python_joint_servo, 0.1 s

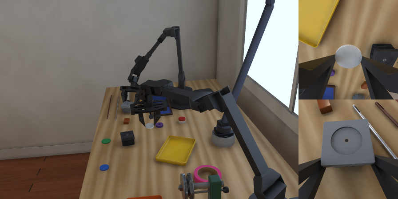R joints -21 4 135 54 48 61, 379 -461 35, 31 53 -79, 85 -52 -2, 59. L joints 59 35 59 11 71 -35, 325 -38 123, -2 -31 -95, 100 -3 -1, 37. Camera 456 1008 689, -12 -91 -40, -99 16 -6
right.servo_j([-0.364, 0.065, 2.364, 0.934, 0.845, 1.068])
right.gripper.move(0.059)
left.servo_j([1.029, 0.614, 1.030, 0.184, 1.244, -0.606])
left.gripper.move(0.037)

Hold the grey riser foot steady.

right.servo_j([-0.349, 0.002, 2.351, 0.896, 0.880, 1.147])
right.gripper.move(0.055)
left.gripper.move(0.035)
